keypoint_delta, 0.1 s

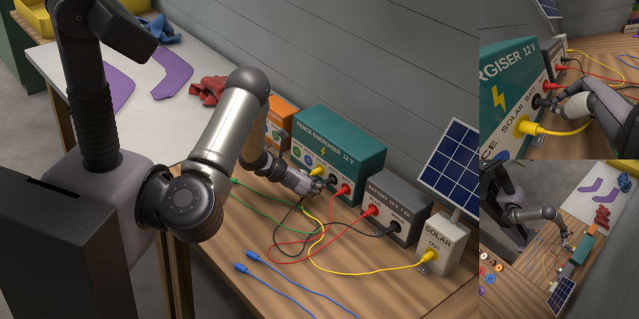R 212 922 1035, 71 54 45, 50 5 -86, 0, tips 10 33 104, 14 46 106, 6 37 54, -9 35 48. Base. Camera 974, 0 63 78, 100 0 0

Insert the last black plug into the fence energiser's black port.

R510500518507497493504498492t506524489i505475487m500500499r500500499
